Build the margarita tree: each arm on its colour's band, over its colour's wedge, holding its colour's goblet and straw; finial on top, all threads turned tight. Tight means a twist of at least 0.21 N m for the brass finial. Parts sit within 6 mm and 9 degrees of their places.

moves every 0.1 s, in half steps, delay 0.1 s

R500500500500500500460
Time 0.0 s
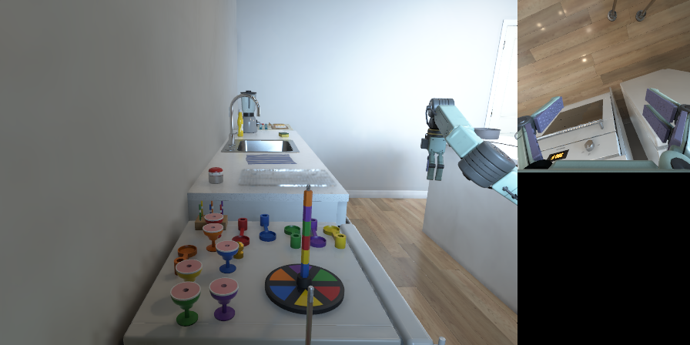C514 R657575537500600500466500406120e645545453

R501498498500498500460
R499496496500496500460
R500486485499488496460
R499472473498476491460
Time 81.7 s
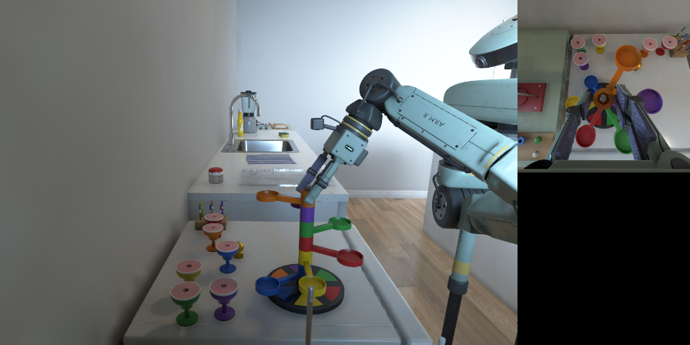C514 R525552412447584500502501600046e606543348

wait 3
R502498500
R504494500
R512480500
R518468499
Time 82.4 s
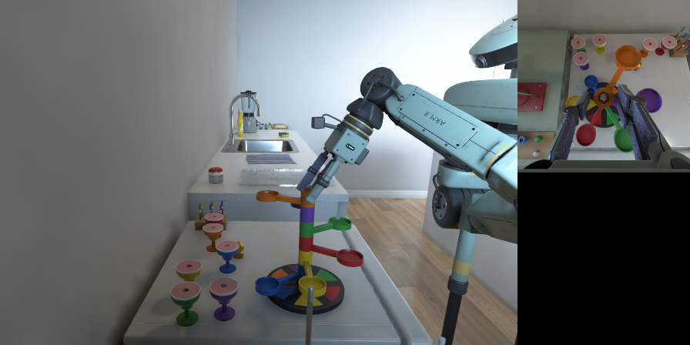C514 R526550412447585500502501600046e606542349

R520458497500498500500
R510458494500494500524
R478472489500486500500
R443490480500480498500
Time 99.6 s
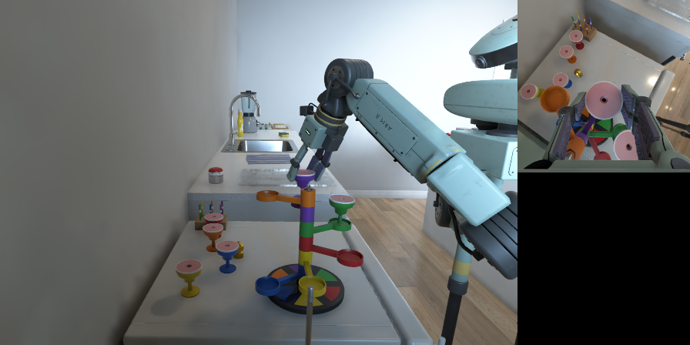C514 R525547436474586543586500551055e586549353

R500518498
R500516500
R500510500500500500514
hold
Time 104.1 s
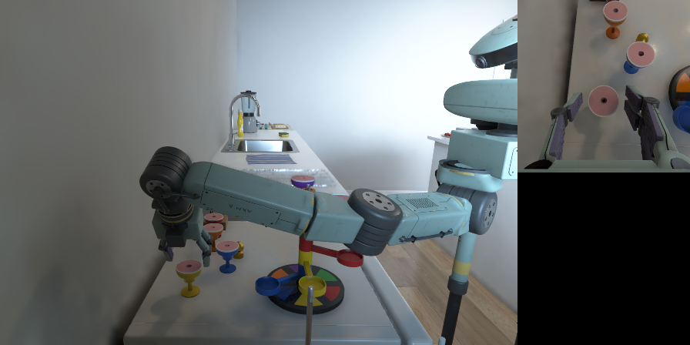C514 R460587408499587550600500501069e547557385

R500524500
R500514500
hold
hold
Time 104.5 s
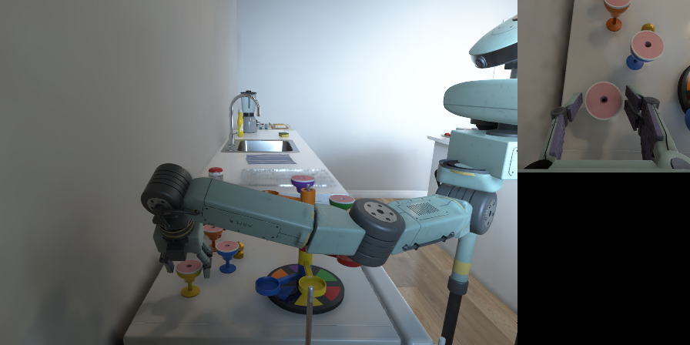C514 R460593408499587550600500501070e548561383

R500500500500500498482
hold
R500500500
hold
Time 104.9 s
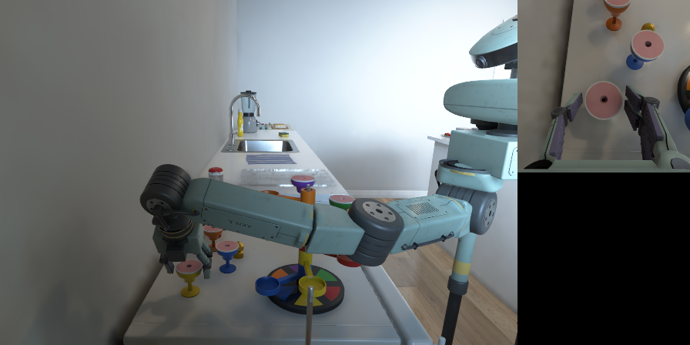C514 R460593408500587550600499501069e548561384

hold
hold
hold
R500500500500500500493
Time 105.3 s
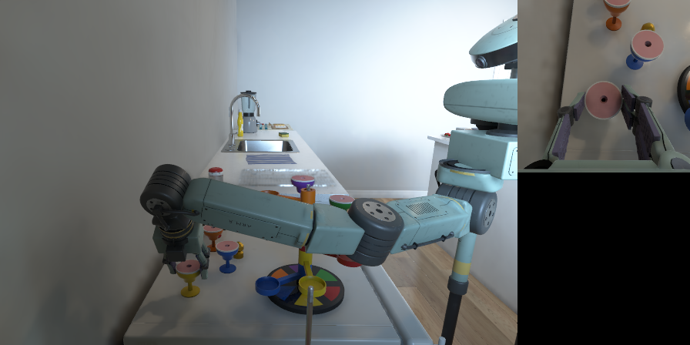C514 R460593408500587550600499501055e548561384

hold
hold
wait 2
R500498500
R500492500
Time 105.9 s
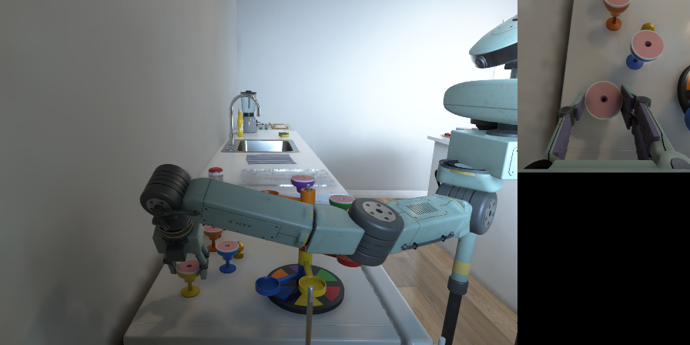C514 R460593408500587550600499501055e548561384

R502474500
R504456500
R510434500
R518418499500498500500
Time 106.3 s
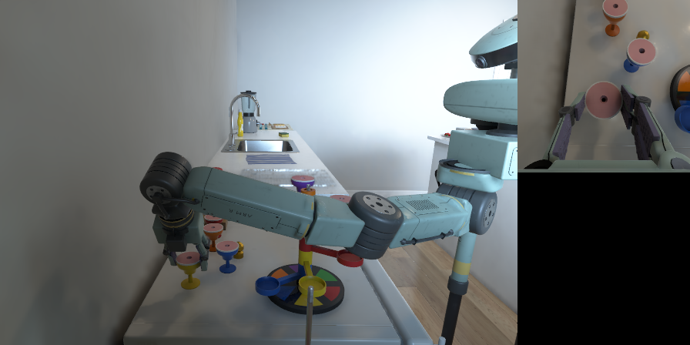C514 R461584408500587550600500501055e547556385

R532402497500496500500
R544398494500494500500
R552398492500494500500
R558406490500494500500
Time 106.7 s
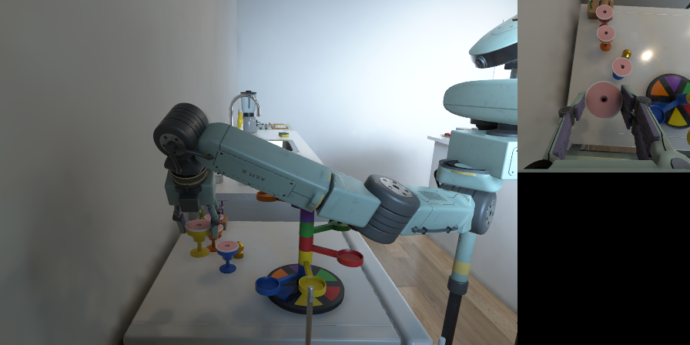C514 R468566407497587549600500505055e551549381

R567432485502494500500e558466448
R575464477502492500500e573484431
R585502467502492498500e587512420
R594526460502490498500e605514416
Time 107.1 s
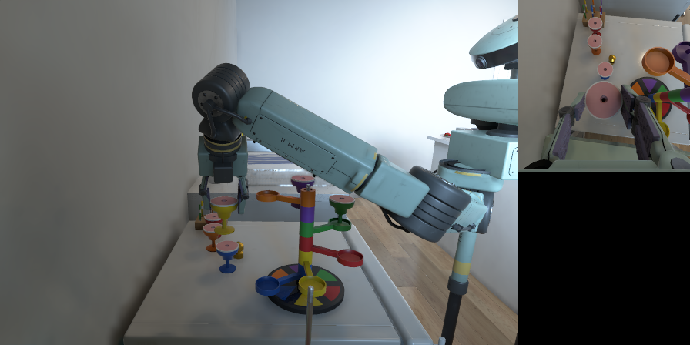C514 R483554403494587549599501511055e564542370

R600540458502490498500e615520421
R606544456502488498500e619530429
R604540460502488498500
R604536460502488498500
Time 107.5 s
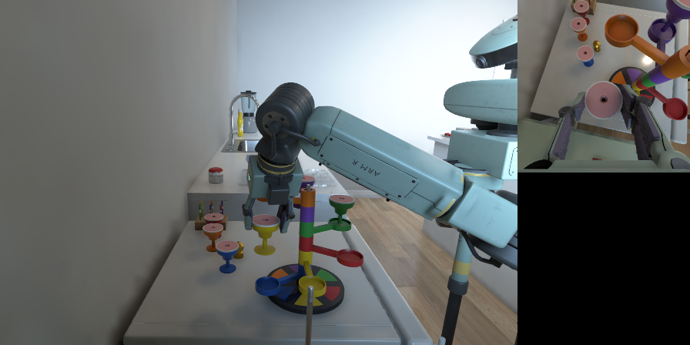C514 R507563393489587549598500521055e594549350

R589532466500490500500
R573534473500492500500
R545530484
R522526491502498498500
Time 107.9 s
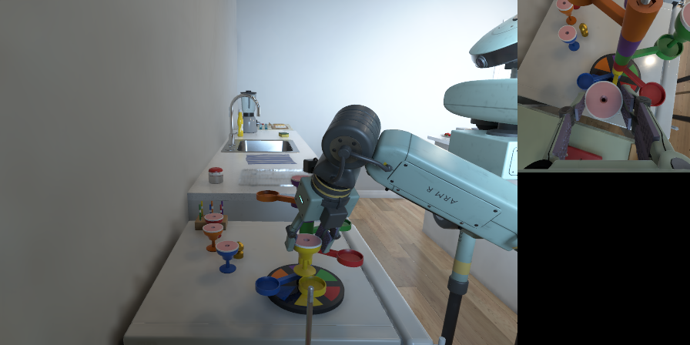C514 R523569388486587548596501527055e612556345

R508518496
R502508498
R500502500
hold
hold
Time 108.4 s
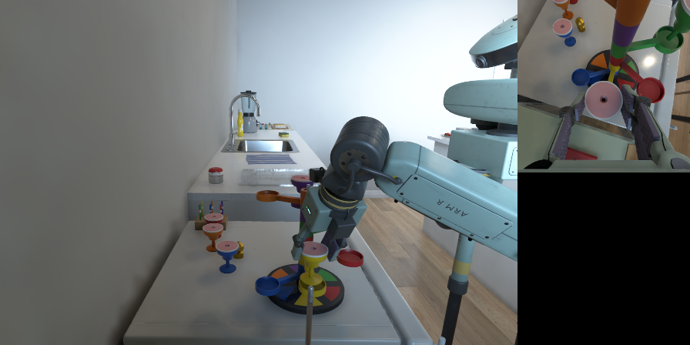C514 R524572388486587548596500527055e613557345

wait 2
R500502498
R500506498
R500514498
R500518500
R500516500
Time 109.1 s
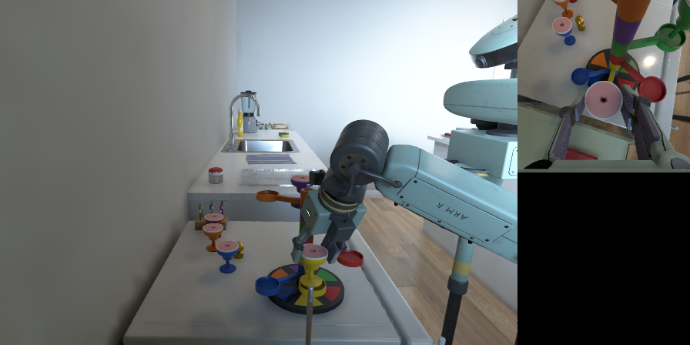C514 R524574387486586548596500527055e613559344

R500510500500500500515
hold
R500502500
hold
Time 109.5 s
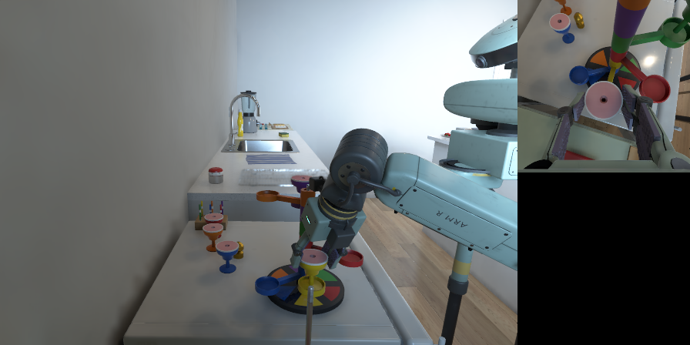C514 R524576387487586548596500527065e614560344

hold
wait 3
R500498498
R500492496
R498478492
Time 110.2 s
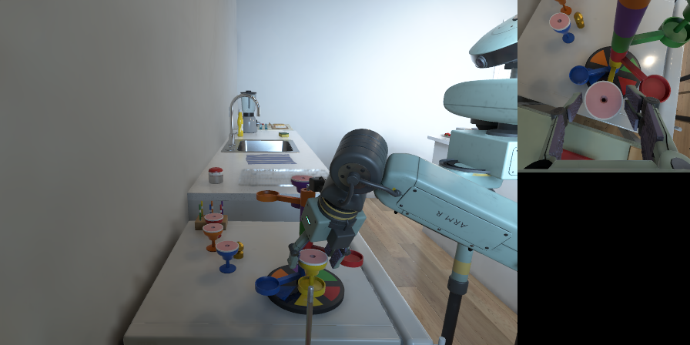C514 R524575387487586548596500527070e613559344

R492464488500502500500
R470452491500508500500
R444444498500512500500
R416444511498516500500
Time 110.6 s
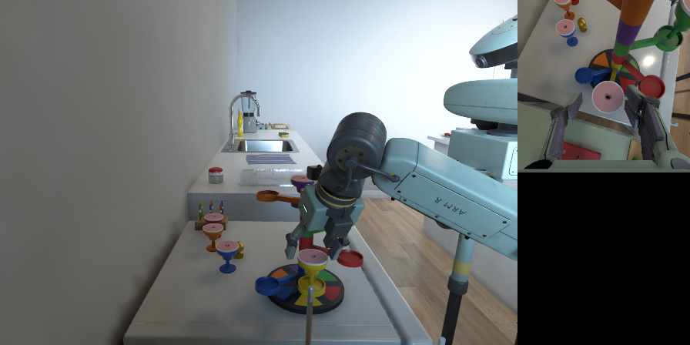C514 R521568385488586549597500525070e609555345

R401448524498518500500
R389456538500522500500
R390468548500524500500
R400484562498524502500
